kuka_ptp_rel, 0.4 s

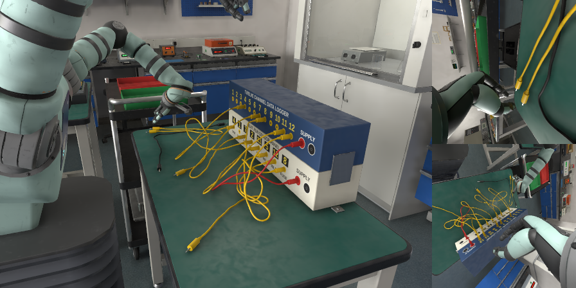R joints 169 50 -127 76 -56 88 91, 504 -98 452, 45 -38 -80, 0 90 -43, 9, tips 13 24 104, 13 54 105, 5 37 63. L joints 117 79 -133 104 -134 121 -116, 390 470 54, -64 9 -76, -17 -99 2, 7, tips 13 -25 104, 13 -54 106, 6 -36 62. Torso joints 177. Base. Camera 218 -733 458, 31 87 -39, 94 -34 -1

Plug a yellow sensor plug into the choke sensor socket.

R: GRIP(8.8)
L: PTP_REL {A1 -0.73, A2 -0.04, A3 0.37, A4 0.05, A5 0.12, A6 -0.64, A7 0.67}
L: GRIP(7.6)
